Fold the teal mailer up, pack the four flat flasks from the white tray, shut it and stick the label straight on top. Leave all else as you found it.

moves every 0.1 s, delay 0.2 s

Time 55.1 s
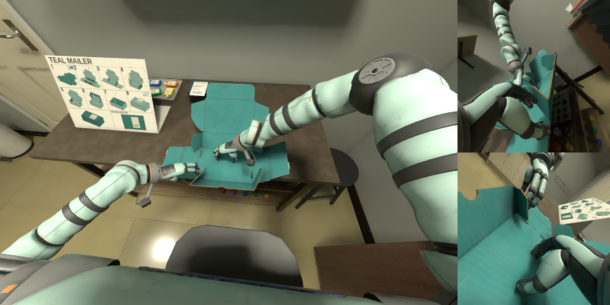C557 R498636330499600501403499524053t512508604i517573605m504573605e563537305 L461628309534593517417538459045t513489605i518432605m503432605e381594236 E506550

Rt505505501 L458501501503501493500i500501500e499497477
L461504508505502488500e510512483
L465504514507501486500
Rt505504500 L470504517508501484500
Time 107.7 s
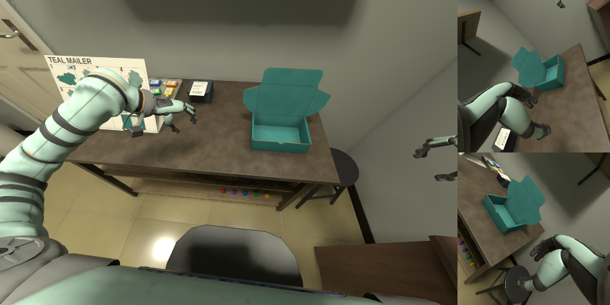C557 R616578290500600502485498599043t513511605i518567605m503567606e632563200 L466588332513599509419516444044t513489605i518432605m503432606e385577279 E506550

hold
hold
hold
hold
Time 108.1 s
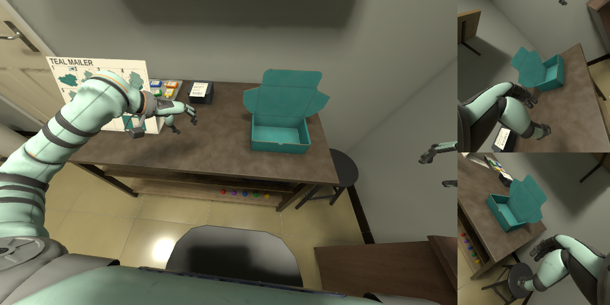C557 R617578289500600500485500599043t513511605i518567605m503567606e632563199 L467589332513599509419516444044t513489605i518432605m503432606e385578279 E506550

hold
B502503503
B506509511
B511517521
B516525531
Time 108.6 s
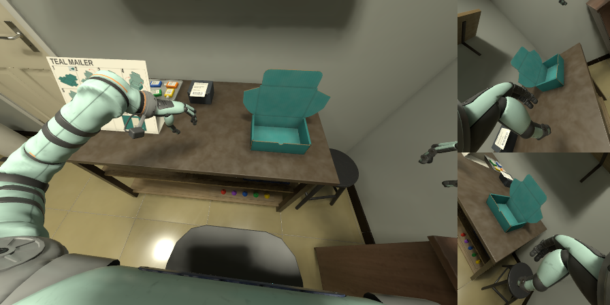C557 R617578289500600500485500599043t513511605i518567605m503567606e631563200 L466588332513599509419516444044t513489605i518432605m503432606e384578279 E506550

B521533540
B525540547
B528545554
B530550560
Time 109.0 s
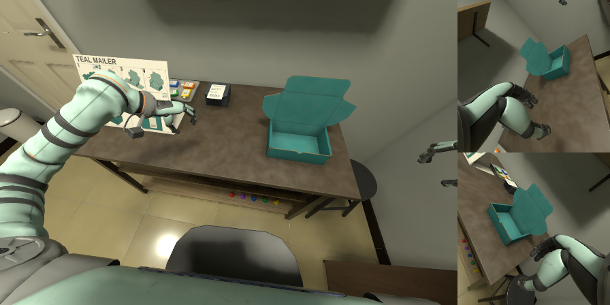C557 R616578289500600500485500599043t513511605i518567605m503567606e629562204 L466589333513599509419516444044t513489605i518432605m503432606e380578279 E506550

B532554564
B533556567
B534557569
B534557568
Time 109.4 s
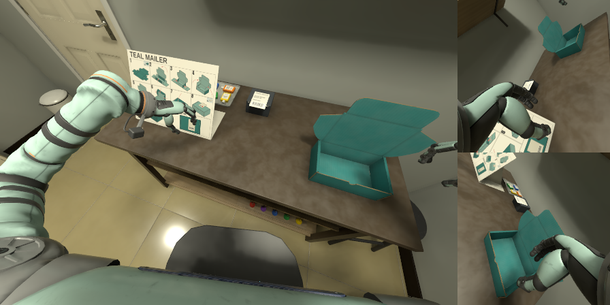C557 R616578289500600500485500599043t513511605i518567605m503567606e631562199 L466589332513599509419516444044t513489605i518432605m503432606e384578279 E506550

B533556567
B531553563
B530549559
B527544553
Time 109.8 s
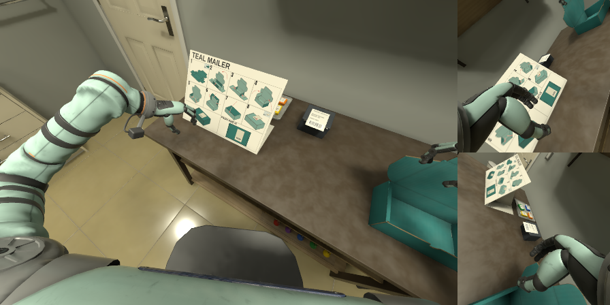C557 R617578288500600500485500599043t513511605i518567605m503567606e630563203 L467589332513599509419516444044t513489605i518432605m503432606e381577277 E506550

B523538546
B519531537
B515524529
B510515519
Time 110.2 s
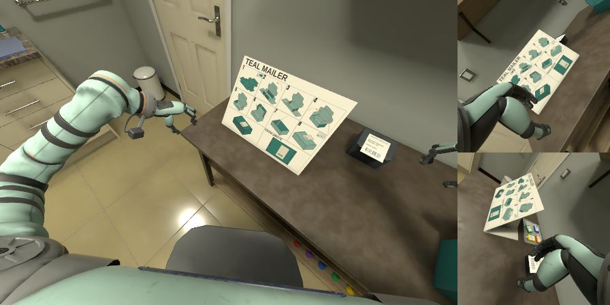C557 R617578288500600500485500599043t513511605i518567605m503567606e632563200 L467589332514599509419516444044t513489605i518432605m503432606e384577277 E506550

B505507509
hold
hold
hold
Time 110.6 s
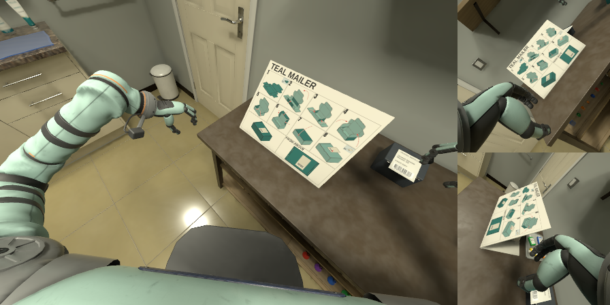C557 R617578288500600500485500599043t513511605i518567605m503567606e633563198 L467589332514599509419517444044t513489605i518432605m503432606e386577278 E506550

hold
hold
hold
hold
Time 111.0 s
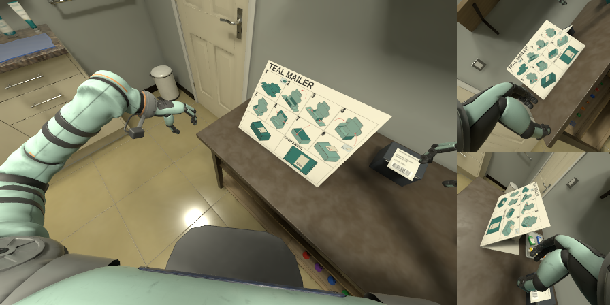C557 R617578289500600500485500599043t513511605i518567605m503567606e632563199 L466589332513599509419516444044t513489605i518432605m503432606e385578279 E506550

hold
R500500499 L500500499
R500505500e500498499 L500505500e494493501
R499512500e500501497 L499513500e489490503
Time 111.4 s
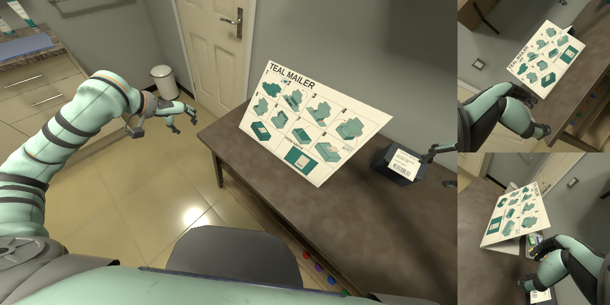C557 R617578289500600500485500599043t513511605i518567605m503567606e632563199 L466589332513599509419516444044t513489605i518432605m503432606e385578279 E506550

R499519500499500500500e500509498 L498520500499500500500e488496504
R499524500e499515499 L499524500e490502504
R500525500e498518498 L500526500e492506503
R500523499e498518498 L500523499e494508503
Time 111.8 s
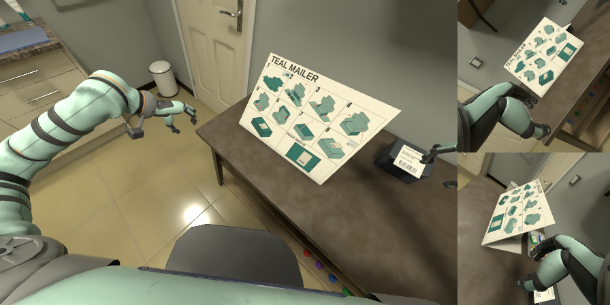C559 R616578285500600499485501599043t513511605i518567605m503567606e631559194 L466589329513599508419516444044t513489605i518432605m503432606e380568277 E506550

R499519499e498517499 L499519498e495508504
R499518498e498518500 L499518498e495509504
R500518499e498519500 L499518499e496509505
R500518499e497519500 L500518499e496508505
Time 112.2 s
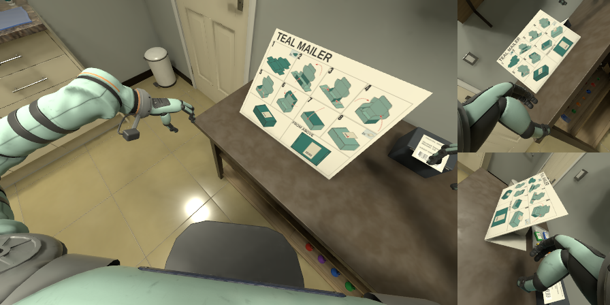C561 R616578280500600499485501599043t513511605i518567605m503567606e630555188 L466589324513599508419515444044t513489605i518432605m503432606e377561272 E506550

R499517499e497518499 L500517499e496507505
R499512498e496516499 L499512498e496504504
R499504497501500500500e497508499 L499503498501500500500e497498502
Re498500498 Le499495500
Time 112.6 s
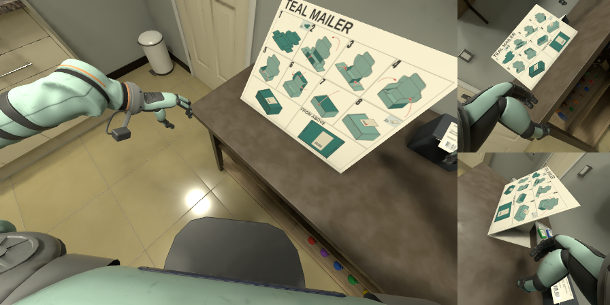C565 R615573272500600499485500599043t513511605i518567605m503567606e627551180 L465584316513599508419516444044t513489605i518432605m503432606e374550266 E506550

L500497498
hold
hold
R500499500
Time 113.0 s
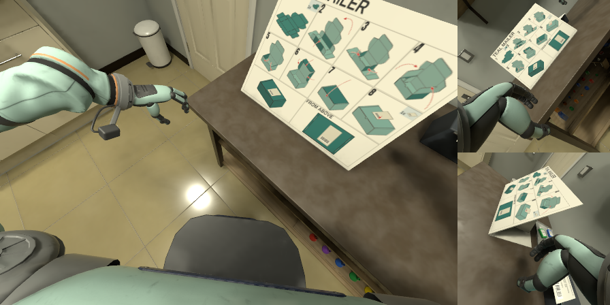C566 R615570270500600500485500599043t513511605i518567605m503567606e626548177 L465581314513599509419516444044t513489605i518432605m503432606e374545265 E506550

R500499500 E493498
E471493
L499499498 E440485
E407477
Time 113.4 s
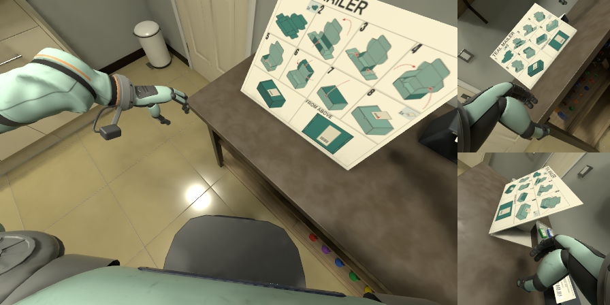C566 R614571272500600500483500599043t513511605i518567605m503567606e627548179 L463581313513599509420516443044t513489605i518432605m503432606e373546262 E505550

E380471
E364467
E362467
E373469
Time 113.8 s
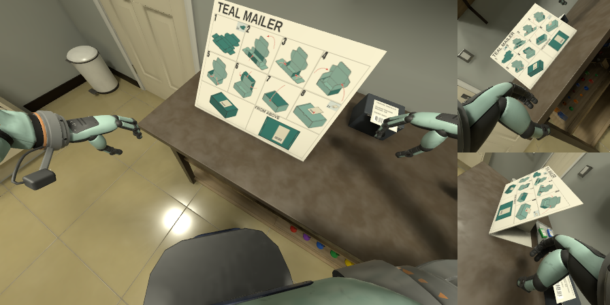C559 R590572311500600500446500584043t513511605i518567605m503567606e637549231 L434583290508599514448516416044t513489605i518432605m503432606e371547208 E481544

E396475
E430483
hold
hold
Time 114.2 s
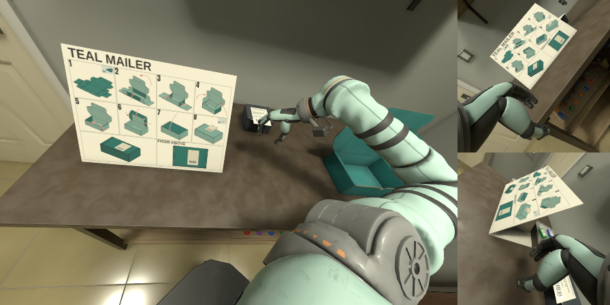C547 R542576341500600500413500549043t513511605i518567605m503567606e622553292 L415586250501599516494516401044t513489605i518432605m503432606e397551148 E453537

hold
hold
hold
hold
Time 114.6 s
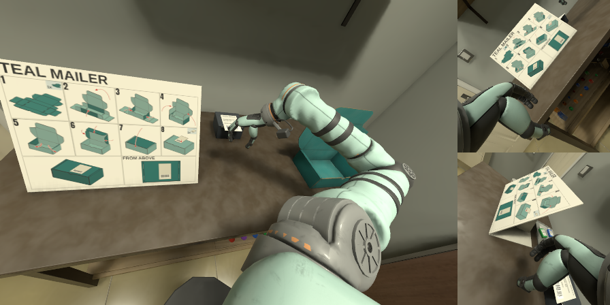C543 R527577345500600500407500537043t513511605i518567605m503567606e613554307 L413587238499599516506516401044t513489605i518432605m503432606e408552135 E446535

hold
Re499505502
Re496515505
Re494522507
Re491525508
R495501506500497500500t500495500i500505501m501505500e486520515
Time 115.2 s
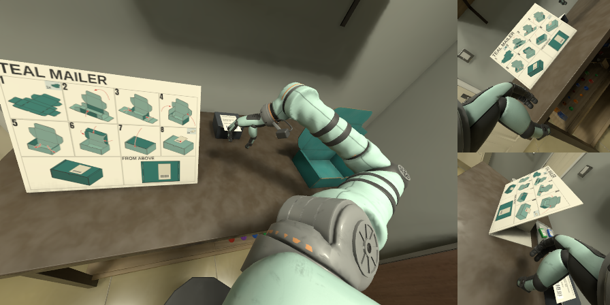C543 R527577345500600500407500538043t513511605i518567605m503567606e612557308 L413587238499599516506516401044t513489605i518432605m503432606e409552135 E446535

R481507520501491500500t500494500i500507501m501507500e480508526
R471511531501487500500i500505500e473501534
R467511533500486500500t500497500e468499536
R466510532500486500500
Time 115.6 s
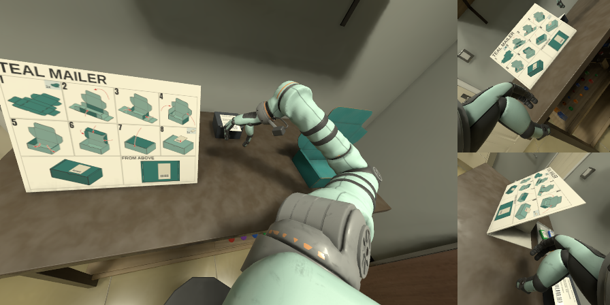C543 R522579351500600500404500529053t513507605i518573606m504572606e603565319 L413587238499599516506516401044t513489605i518432605m503432606e408551135 E446535

R466509532501486500500
R465508532501487501500
R464508532501488501500e461488528
R465508532502488501500e457496526
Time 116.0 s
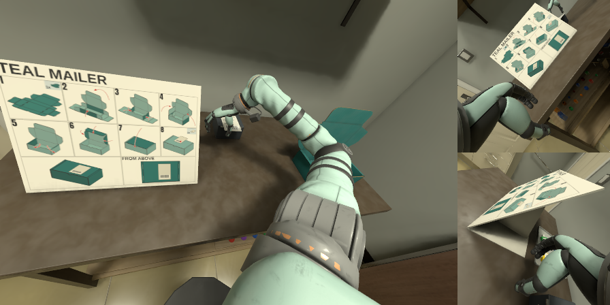C543 R508584363501600499400501510056t513505605i518573605m504574606e592561329 L413587238499599516506516401044t513489605i518432605m503432606e409552134 E446535

R465508532502488501500e452505524
R465508532501489501500e444516522
R464509531501489501500
R464511528501490501500
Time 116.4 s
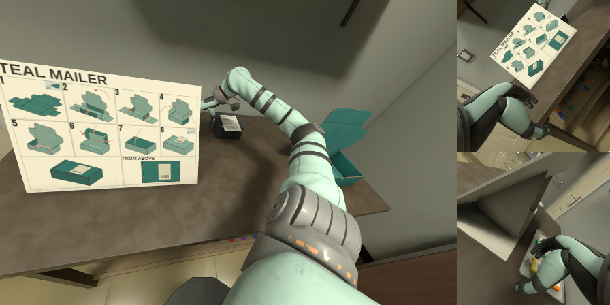C543 R492588378500600499400500491056t513505605i518573605m504574606e573559341 L413588238499599516506516401044t513489605i518432605m503432606e409552134 E446535

R468514524502492500500
R477513516502495500500
R489506506
hold
